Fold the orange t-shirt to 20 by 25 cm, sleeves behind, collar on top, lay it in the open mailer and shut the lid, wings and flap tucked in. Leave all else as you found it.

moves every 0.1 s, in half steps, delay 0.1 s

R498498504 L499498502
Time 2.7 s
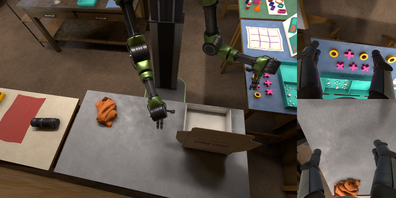C562 R498753349500600500486500401126t500425646i512574647m488574647e472672412 L656754415500600500514500599126t500575645i512426647m488426647e583700448

B501496500
B504487500
L495496502 B507475500
B511464500
B514454500
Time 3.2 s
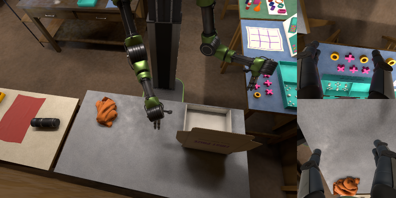C562 R491753349499600500486500401126t500425646i512574647m488574647e466672411 L650754414499600500514500599126t500575645i512426647m488426647e577700447

B516446500
B517441500
B517440500
B517442500
B516446500
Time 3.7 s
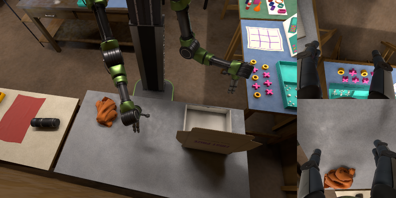C562 R458754344500600500486500401126t500425646i512574647m488574647e435672406 L616753410500600500514500599126t500575645i512426647m488426647e547700443

B514453500
B511462500
B508472499
B504484499
hold
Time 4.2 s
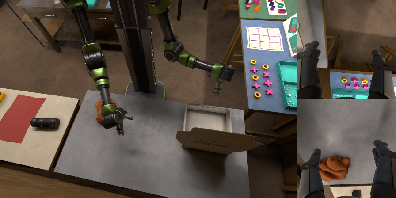C562 R435753341500600500485500401126t500425646i512574647m488574647e411672403 L594753406500600500515500599126t500575645i512426647m488426647e522699439

hold
hold
hold
hold
hold
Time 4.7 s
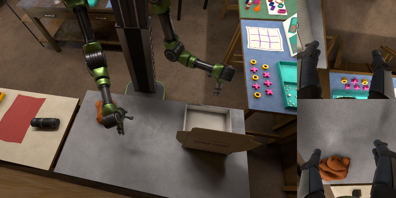C562 R437753341500600500486500401126t500425646i512574647m488574647e410672403 L595754406500600500514500599126t500575645i512426647m488426647e521699439

hold
hold
hold
hold
hold
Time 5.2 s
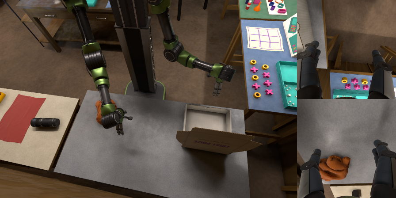C562 R436753341500600500485500401126t500425646i512574647m488574647e410672403 L594754406500600500515500599126t500575645i512426647m488426647e521699439

hold
hold
R493500501498504499500t500501500i500499500m500499500
R487500499494508499500t500502500
R477500496489514500500t500505502i500497501m500497501
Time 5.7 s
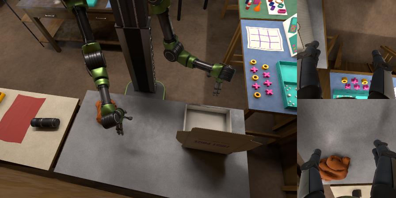C562 R435753341500600500484500401126t500426646i512573647m488573647e410672403 L594754406500600500515500599126t500575645i512426647m488426647e521700439

R468502494485520500500t500503500i500497500m500497500
R459500494483528499500t500504501i500496501m500496501
R452498496481532498500t500512503i500491503m500491503
R446492502479534497500t500501500i500501500m500501500
R445486510477534496500t500506501i500495501m500495501
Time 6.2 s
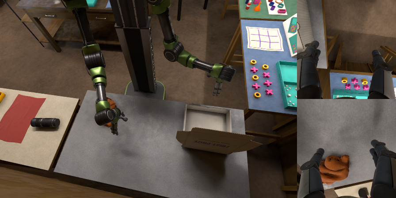C562 R428754339499599489468489406114t500435648i512566649m488566649e404681411 L594754406500600500515500599126t500575645i512426647m488426647e521700439

R443478518477534496500t500496497i500502498m500502498
R443472525479536497500t500499498i500500498m500500498
R444466532480536495500t500499498i500500498m500500498
R443462538480536495500t500503499i500498499m500498499
R444458547481536494500t500504500i500496500m500496500
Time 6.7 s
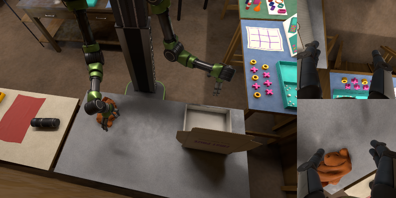C562 R417749342497597474446477419114t500435646i512565647m488565647e397692426 L594754406500600500514500599126t500575645i512426647m488426647e521699439

R444458551484536493500t500504500i500496500m500496500
R442468555488538492500t500505500i500496500m500496500
R442480555494538493500i500496500m500496500
R442490555499540493500t500504500i500496500m500496500
R443492558501540492500t500504500i500495500m500495500
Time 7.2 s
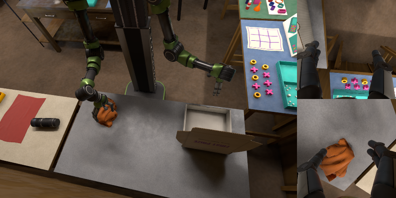C562 R406742352494594467425474439101t500441646i512560647m488560647e392700444 L594754406500600500515500599126t500575645i512426647m488426647e521699439

R445492558502540490500t500505500i500495500m500495500
R448488562502540490500t500505500i500495500m500495500
R451486564503540488500t500505500i500495500m500495500
R457484566503540488500t500505500i500495500m500495500
R460482568503538488500t500505500i500495500m500495500
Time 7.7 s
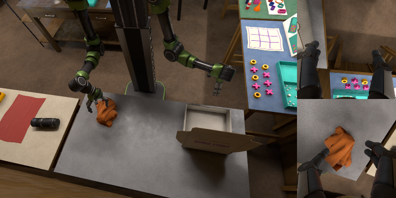C562 R395740365492595470409481462087t500448646i512552647m488552647e389702457 L594754406500600500515500599126t500575645i512426647m488426647e521699439

R462482569503538488500t500505500i500495500m500495500
R467480568503538488500t500504500i500495500m500495500
R470476570504540486500t500505500i500495500m500495500
R476474573504540486500t500505500i500495500m500495500
R480472572504538486500t500505500i500495500m500495500
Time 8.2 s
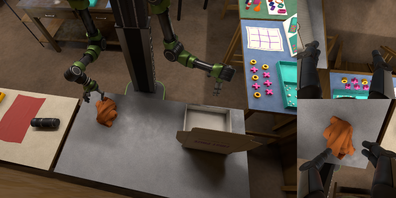C562 R388736379493597475401490489073t500455646i512545647m488545647e390703471 L594754406500600500515500599126t500575645i512426647m488426647e521699439

R485472568504534486500t500504500i500495500m500495500
R488472560503530488500t500506500i500495500m500495500
R491478549504524491500t500514498i500489499m500489499
R494482537503520493500t500503500i500498500m500498500
Rt500496500
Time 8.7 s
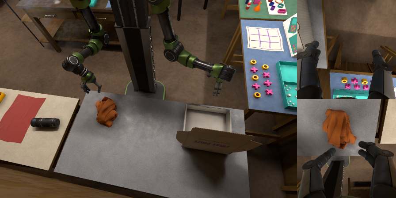C562 R386731391496598478401498511051t500467645i512535646m488535646e394702483 L594754406500600500514500599126t500575645i512426647m488426647e521699439

Rt500493501
hold
R498498504
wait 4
R496500505
hold
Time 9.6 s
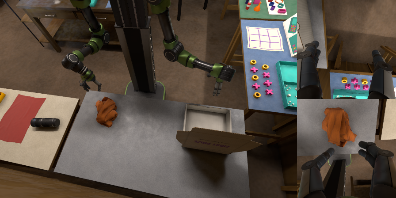C562 R386730393496598479401500515060t500461646i512538647m488538647e395702485 L594754406500600500515500599126t500575645i512426647m488426647e521699439

hold
R498498504
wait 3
R504506502501500498500
R510516498503500499500t500501500
R520528496505500498500
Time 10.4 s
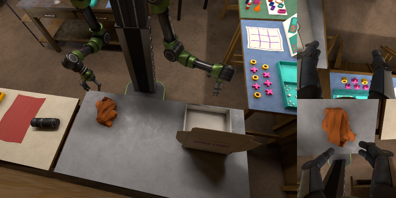C562 R386730393497598479401500514060t500461646i512538647m488538647e395702485 L594754406500600500515500599126t500575645i512426647m488426647e521699439

R527540493509500500500i500499500m500499500
R535550492512500499500
R540558490512500499500t500501500
R544562489512500497500i500499500m500499500
R544564489512500497500
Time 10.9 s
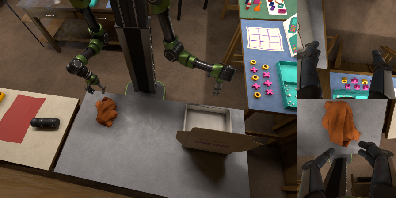C562 R392738391497599486401499514058t500462646i512537647m488537647e393702484 L594754406500600500515500599126t500575645i512426647m488426647e521699439

R542566490512500497500t500504499i500497500m500497500
R537566491512500497500t500501500i500499500m500499500
R528566495512500497500t500504500i500497500m500497500
R519562498512500499500t500499500i500499500m500499500
R509550500t500499500
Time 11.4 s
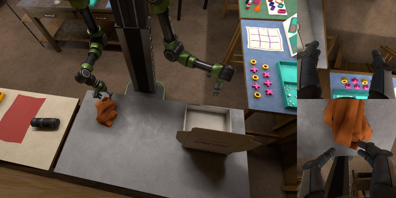C562 R400752389499600495401500515054t500464646i512535647m488535647e391703480 L594754406500600500515500599126t500575645i512426647m488426647e521699439

R504538500505500498500i500501500m500501500
R501522503
hold
hold
R499500502500500500500
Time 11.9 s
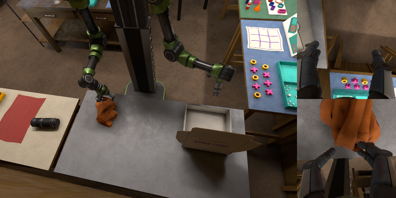C562 R402760389500600500401500514055t500464645i512535647m488535647e391703478 L594754406500600500515500599126t500575645i512426647m488426647e521699439

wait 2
R499504502
R499512502
R501522503
R503530503
R505536504
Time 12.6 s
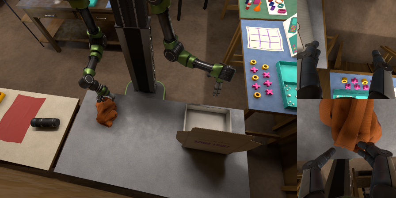C562 R402761389500600500401500515055t500464645i512535647m488535647e391703477 L594754406500600500515500599126t500575645i512426647m488426647e521699439

R505542504
R504542506
R504540506t500499500
R503530503
R503524503
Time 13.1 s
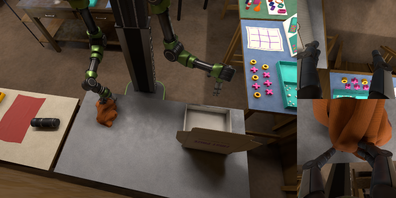C562 R403770389500600500401500514055t500464645i512535647m488535647e390703477 L594754406500600500515500599126t500575645i512426647m488426647e521699439

hold
hold
hold
hold
Rt500506499i500495499m500495499
Rt500513498i500490499m500490499
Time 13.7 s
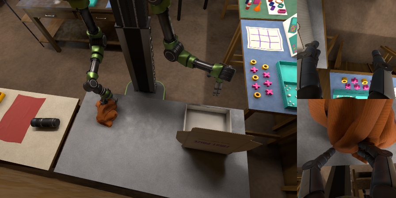C562 R403773389500600500401500514055t500463645i512535647m488535647e390703477 L594754406500600500515500599126t500575645i512426647m488426647e521699439

Rt500517497i500487498m500487498
Rt500515497i500488498m500488498
Rt500508499i500491499
Ri500495500m500495500
Rt500498501i500500501m500500501
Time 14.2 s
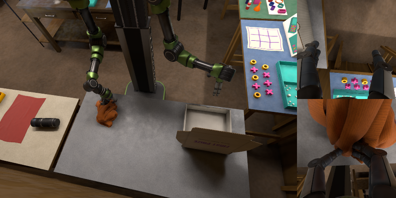C562 R403773389500600500401500514021t500482642i512520645m488520644e390703477 L594754406500600500515500599126t500575645i512426647m488426647e521699439

Rt500493502i500505501m500505501
Rt500490503i500508502m500508502
hold
Rt500495501
Rt500501500i500499500m500499500
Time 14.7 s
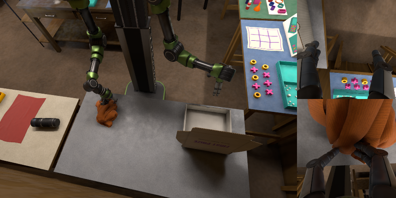C562 R403773389500600500401500514037t500473646i512527647m488526647e390703477 L594754406500600500515500599126t500575645i512426647m488426647e521699439

Rt500505499i500496499m500496499
Rt500509498i500493499m500493499
Rt500511497i500492498m500492498
Rt500510497i500492498m500492498
Rt500509497i500492498m500492498
Rt500507498i500493499m500493499
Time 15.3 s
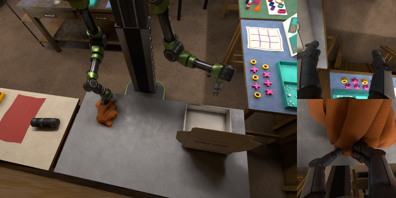C562 R403773389500600500401500514018t500484643i512519645m488518645e390703477 L594754406500600500515500599126t500575645i512426647m488426647e521699439

Rt500507499i500493499m500493499
Rt500507498i500493498m500493498
Rt500509497i500491498m500492498
Rt500510496i500490497m500492497
Ri500490497m500492498
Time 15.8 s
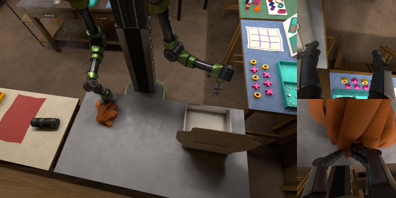C562 R403773389500600500401500514001t500492641i512511644m488509643e390703477 L594754406500600500515500599126t500575645i512426647m488426647e521699439

Rt500512495i500489496m500490497
Rt500516492i500485494m500487495
Rt500517491i500484493m500486494
Rt500517491
Ri500484493m500486494
hold
Rt500518490i500483492m500485493
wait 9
R499490497 L494498499497502501500
R499476493496500500500 L487500494494504504500t500499500i500501500m500501500
R499458487493500501500 L477502487490506507500t500495501i500504501m500504501
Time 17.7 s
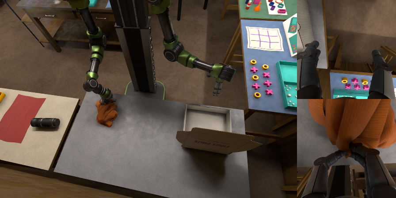C562 R403772389500600500401500514000t500494641i512509645m488507644e390703477 L594754406500600500515501599126t500575645i512426647m488426647e521699439

R499442482491500500500 L470504484488508508500t500498500i500502500m500502500
R499426478488500501500 L461504480484510510500t500496501i500503501m500503501
R501416474487500501500 L454504475482512511500t500501500i500499500m500499500
R502408472486500502500 L451502473479514512500t500497501i500502501m500502501
R501406470486500502500 L449502472478516514500t500500499i500501499m500501499
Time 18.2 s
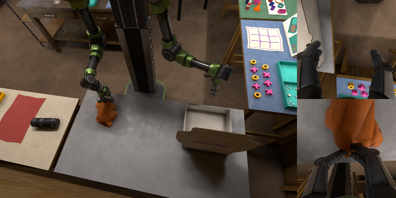C562 R404759384499600492401500515000t500494641i512509645m488507644e390703478 L587755402493599490521511597126t500572646i512429647m488429647e518700441

R501406468483500503500 L449498472478516514500t500496501i500503501m500503501
R503406469479500502500 L448498474478516514500t500500499i500501499m500501499
R506406468477500503500 L450494475479516512500t500497501i500502501m500502501
R508408468477500503500 L447494476479516512500t500492502i500506502m500506502
R509408467476500504500 L447492476479516512500t500499500i500501500m500501500
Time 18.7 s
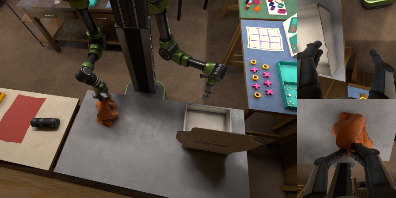C562 R404739377497598479401500515000t500494641i512509645m488507644e390703476 L576755396481596477530528591119t500568647i512432648m488432648e513702444

R509408467474500504500 L447490476479516512500t500495501i500504501m500504501
R507408466474500504500 L446488478479514512500t500504498i500496498m500496498
R507408466475500502500 L446486478477516512500t500495500i500502500m500502500
R509408467475500502500 L446486480477516512500t500502498i500499498m500499498
R509408467475500502500 L447484480477516512500t500498500i500501500m500501500
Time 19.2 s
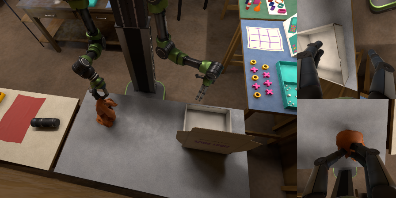C562 R406721369494592462401500515000t500494641i512509645m488507644e390703472 L565753390470589466537543582112t500563647i512434648m488434648e508703447

R509408467474500504500 L447480482477516512500t500490501i500508501m500508501
R507408466474500504500 L447480482479516512500t500501500i500499500m500499500
R508408468474500504500 L447478482477516512500t500497500i500503500m500503500
R507406470474500504500 L446478484478516510500t500505498i500499498m500499498
R506406472476500504500 L445474486478516510500t500498500i500501500m500501500
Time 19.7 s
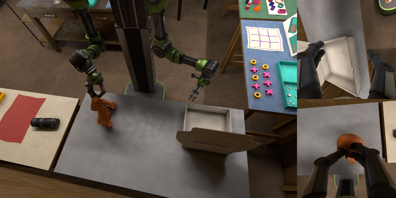C562 R408702361492584447401500515000t500495641i512509645m488507644e390703466 L554749386459580457541558570106t500560647i512438648m488438648e504703451

R506404476477500503500 L444472488478518510500t500502499i500500499m500500499
R505404478477500503500 L444472488478518510500t500498500i500501500m500501500
R505404480475500502500 L446470489478518510500t500494501i500505501m500505501
R505402480474500504500 L445470490478516510500t500499500i500501500m500501500
R505402480474500504500 L447468491478516510500t500496500i500504500m500504500
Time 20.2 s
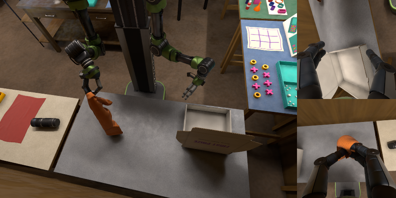C562 R409682356490574433401500515000t500495641i512509645m488507644e391702457 L543743383448570452545571555101t500558647i512440647m488440647e499703455

R505402480476500504500 L446468493478516510500t500501499i500499499m500499499
R505404480477500503500 L446466493478518510500t500495500i500503500m500503500
R505404480477500503500 L445464495476518509500t500502499i500500499m500500499
R505404480475500502500 L446462498476518509500t500501500i500499500m500499500
R505402480474500504500 L447460500476516509500i500500499m500500499
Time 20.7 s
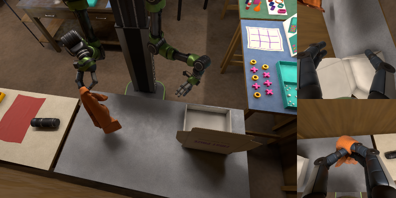C562 R410662351488562422401500515000t500495641i512509645m488507644e393700445 L531736381438559448545581538097t500557646i512443647m488443647e494703459

R505402480474500504500 L447460500478516510500i500501500m500501500
R505404480476500504500 L446460502478516510500t500495500i500504500m500504500
R505404480477500503500 L446458502476518509500t500498499i500502500m500502500
R505404480477500503500 L447458505476516509500t500497500i500504500m500504500
R505402480475500502500 L449456505477516507500t500501500i500501500m500501500
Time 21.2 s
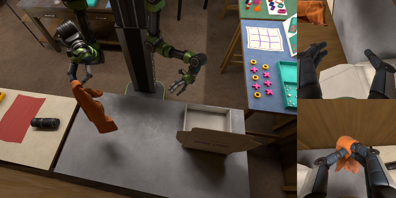C562 R412642346487547413401500515000t500495641i512509645m488507644e396695433 L520728381428547448543588519094t500555646i512445646m488445646e490703463

R505404480474500504500 L448456507477516507500i500501500m500501500
R505404480476500504500 L449454510477516507500t500499500i500501500m500501500
R504412482479500503500 L454458510479516508500t500499500
R503420484479500502500 L458462510480514506500t500501500
R501436487484500501500 L468470507484512506500t500499500
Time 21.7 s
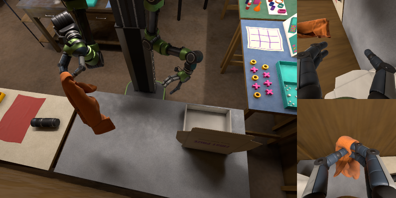C562 R413623341486532406401500515000t500495641i512509645m488507644e399688420 L510719382421535450540592500091t500555646i512446646m488446646e486702467

R501452492487500501500 L475476506488508503500t500499500
R501470498 L484484506
R500484500
R499492502497500501500
hold
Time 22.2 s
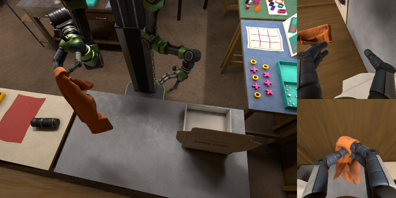C562 R413615339486526404401500515000t500495641i512509645m488507644e400685415 L506715383418530452538592492091t500554646i512446646m488446646e484701469

R498498504
hold
hold
hold
L498498504
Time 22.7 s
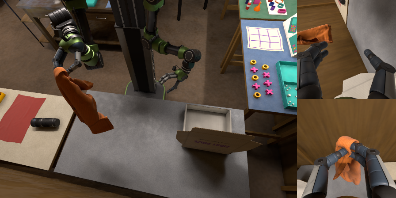C562 R413615339486525404401500515000t500495641i512509645m488507644e400685415 L506715383418530452538592492091t500554646i512446646m488446646e484701469

hold
hold
hold
hold
hold
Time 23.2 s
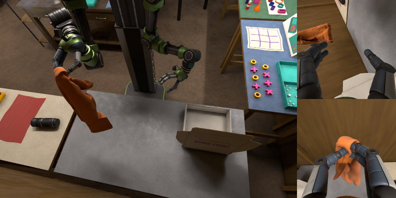C562 R413615339486525404401500515000t500495641i512509645m488507644e400685415 L506715383418530452538592492091t500554646i512446646m488446646e484701469

hold
hold
hold
hold
hold
hold
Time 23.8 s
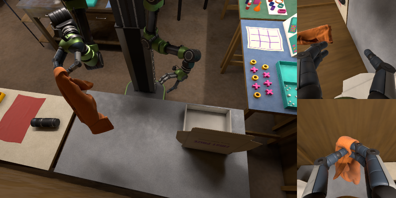C562 R413615339486525404401500515000t500495641i512509645m488507644e400685415 L506715383418530452538592492091t500554646i512446646m488446646e484701469

hold
hold
hold
hold
hold
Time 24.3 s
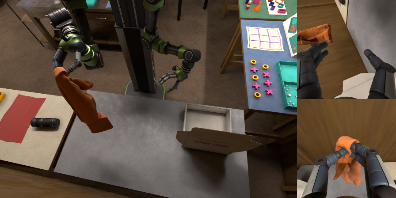C562 R413615339486525404401500515000t500495641i512509645m488507644e400685415 L506715383418530452538592492091t500554646i512446646m488446646e484701469

hold
hold
hold
hold
hold
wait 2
